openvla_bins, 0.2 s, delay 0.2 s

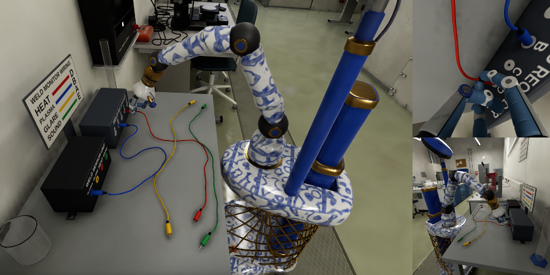R -304 -115 1009, -52 66 55, -85 -37 -37, 15, tips 0 28 102, 11 0 146, -8 -1 145. Base. Camera 650, 7 -76 -65

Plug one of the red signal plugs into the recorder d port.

120 128 128 128 128 128 11 128 128 128 129 130 129 127 130 130 128 128 128
